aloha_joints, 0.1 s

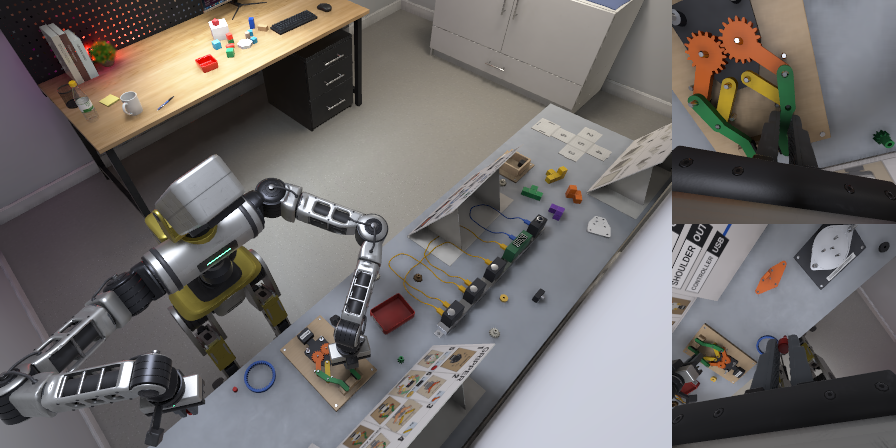R joints 127 60 -102 111 -65 102 84, 371 -260 347, 0 0 -100, -52 -85 0, 12. L joints 77 33 -99 93 78 -76 -148, 451 134 44, 0 1 -100, 51 86 1, 12. Torso joints 436. Base. Camera 815 -183 1303, -48 40 -78, 68 73 -5
[1.350, 0.578, -1.722, 1.622, 1.356, -1.320, -2.586, 0.11, 2.222, 1.043, -1.783, 1.944, -1.140, 1.782, 1.459, 0.11, 0.436, 0.000, 0.000, 0.000]

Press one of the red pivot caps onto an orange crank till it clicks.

[1.341, 0.574, -1.727, 1.614, 1.351, -1.315, -2.587, 0.00, 2.221, 1.042, -1.783, 1.942, -1.141, 1.782, 1.458, 0.00, 0.436, 0.000, 0.000, 0.000]
